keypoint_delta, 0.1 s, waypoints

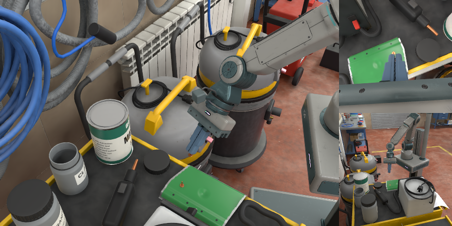R 59 690 561, -46 81 -36, -62 0 79, 1. Camera 1760, 0 71 71, 100 0 0

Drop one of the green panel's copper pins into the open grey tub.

R500491502498499500503500492
